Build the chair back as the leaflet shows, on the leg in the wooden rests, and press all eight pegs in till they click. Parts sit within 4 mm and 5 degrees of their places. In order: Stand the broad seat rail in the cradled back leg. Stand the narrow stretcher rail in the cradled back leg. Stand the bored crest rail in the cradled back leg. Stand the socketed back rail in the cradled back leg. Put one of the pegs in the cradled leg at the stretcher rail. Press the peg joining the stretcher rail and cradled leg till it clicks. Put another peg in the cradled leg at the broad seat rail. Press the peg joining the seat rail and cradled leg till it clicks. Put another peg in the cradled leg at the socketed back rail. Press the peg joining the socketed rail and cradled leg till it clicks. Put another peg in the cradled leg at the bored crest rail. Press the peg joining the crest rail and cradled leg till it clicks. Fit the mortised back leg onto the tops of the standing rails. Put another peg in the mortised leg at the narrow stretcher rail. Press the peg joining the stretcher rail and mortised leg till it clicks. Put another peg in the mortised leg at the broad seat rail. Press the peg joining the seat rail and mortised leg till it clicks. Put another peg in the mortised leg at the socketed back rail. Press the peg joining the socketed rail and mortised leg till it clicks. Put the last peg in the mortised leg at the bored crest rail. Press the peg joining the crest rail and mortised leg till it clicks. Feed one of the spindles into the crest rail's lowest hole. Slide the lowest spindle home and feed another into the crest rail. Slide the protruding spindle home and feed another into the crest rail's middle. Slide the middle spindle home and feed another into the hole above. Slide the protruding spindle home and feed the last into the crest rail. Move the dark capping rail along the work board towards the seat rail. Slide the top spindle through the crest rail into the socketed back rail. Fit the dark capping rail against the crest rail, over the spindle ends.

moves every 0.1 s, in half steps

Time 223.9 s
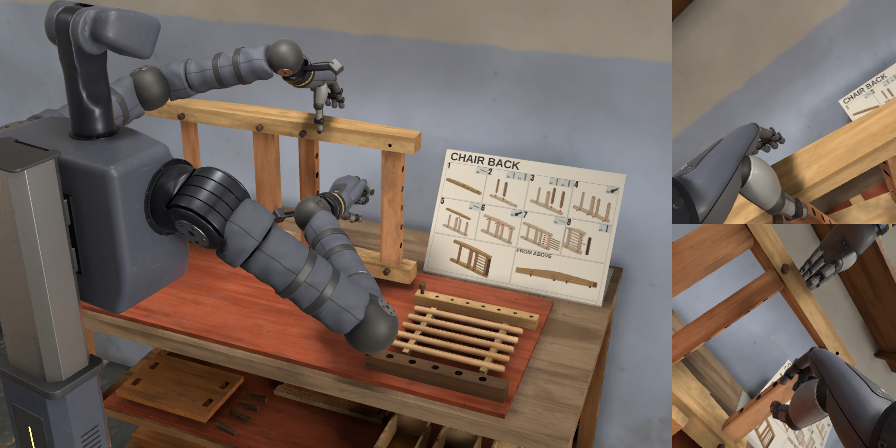C526 R513694666547573550517437576014t515526624i515567625m506544574r490540566l479539560e512692549 L498650698516597519460524412089t516505624i521401626m504401625r487400622l472400605e400628684

R557546477470508520500 L577504461t500494500i500505500m500505500r500504500l500503501e568480447
R557546477470506520500 L559508470l500504502e545468456
R555548478468506521500 L534514482t499496500i500504500m500505500r500504500l500501501e523474473
R555546478468506521500 L513522494t499496500i500501500m500501500r500505500l500502501e506492491
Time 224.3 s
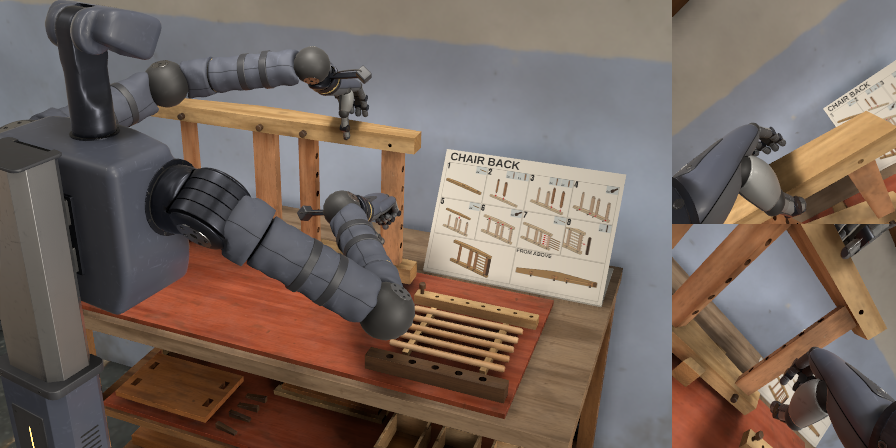C526 R525705660536589529530460587014t515526624i515567625m506544574r490540566l479539560e518683547 L510652692516597519460524412078t515499624i521406626m504407625r488404622l472404607e412623674

R556546480468508521500 L503528501t500490501i500504501m500503500
R558548478468508521500 L499528503t500497500i500501500m500501500r500504500l500503501
R558552478471506522500 L498520501t501486500i500507500m500505500r500505500l500504501
R559554480470506520500 Lt500497499i500502499m500505500l500505501
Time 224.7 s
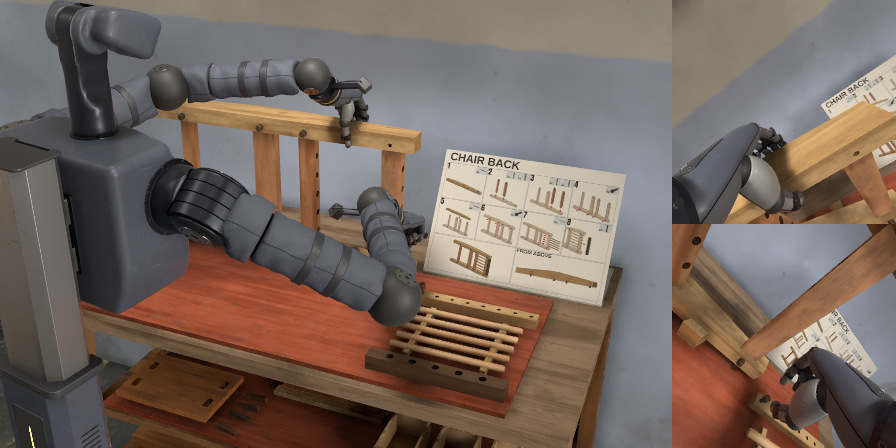C526 R538717654522597505539486591014t515526624i515567625m506544574r490540566l479539560e521678549 L510657692516597519460525412065t515491625i521411626m504410625r488410622l473412609e412625674

R553560496477506515500 Lt500501500i500510500m500512500r500511500l499511500
R543564517485504510500 Lt500505500i500511500m500512500r500511500l499499500
R528554524492502506500 Li500511500m500510500r500510500l499496499
R515536523 Lt501480499i500504500m500500499r500501500l500498499
